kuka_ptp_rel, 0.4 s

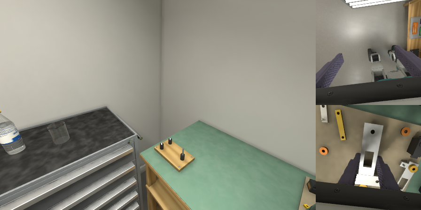R joints 99 118 102 17 72 80 -47, -299 -736 51, 0 0 -100, -100 -7 0, 39. L joints 125 39 -99 102 -61 97 -117, 409 163 316, 0 0 -100, 0 -100 0, 128. Torso joints 409. Base. Head -40 25. Camera 140 -59 561, 70 -58 -42, -64 -77 0

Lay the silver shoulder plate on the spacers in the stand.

R: PTP_REL {A1 -2.50, A2 -2.61, A3 0.76, A4 4.95, A5 1.62, A6 0.26, A7 -2.38}
R: GRIP(0.0)
L: PTP_REL {A1 0.15, A2 -0.15, A3 0.17, A4 -0.43, A5 0.19, A6 0.36, A7 -0.15}
